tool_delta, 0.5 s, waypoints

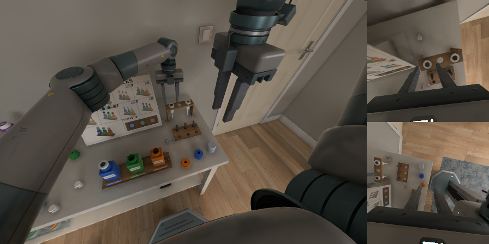R 107 225 247, 0 100 0, 36 0 -93, 42. L -66 426 554, 0 100 -1, 98 0 22, 56. Base. Camera 1383, 0 74 67, 100 -1 0

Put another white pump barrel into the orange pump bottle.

R499501500 L502500505500501500500 B500501500
